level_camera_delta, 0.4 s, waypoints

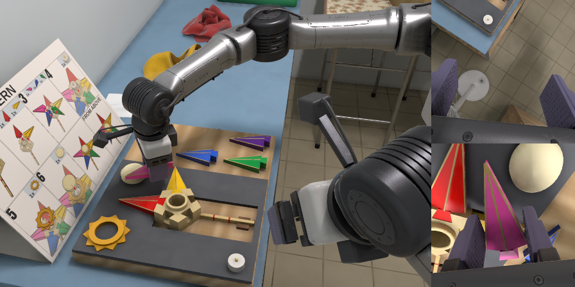R -129 615 676, -3 100 7, -38 -7 92, 44. L 118 364 315, -12 82 56, 98 0 22, 94. Base. Camera 713, 0 63 77, 100 0 0

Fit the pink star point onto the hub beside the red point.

R513501398506442505490 L500500500 B500500500
